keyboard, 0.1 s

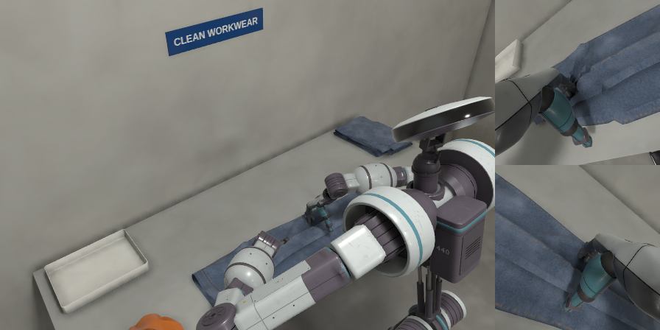R 272 1333 1376, 16 97 -21, -58 26 77, 110, tips 21 -8 153, 30 123 154, 6 123 154. L -12 1330 1069, 16 97 -20, 69 -25 -68, 110, tips 21 8 153, 30 -124 155, 6 -123 155. Base. Camera 2176, -3 58 81, 100 4 0

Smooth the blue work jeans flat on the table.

L> x1 middle -1 -1 0
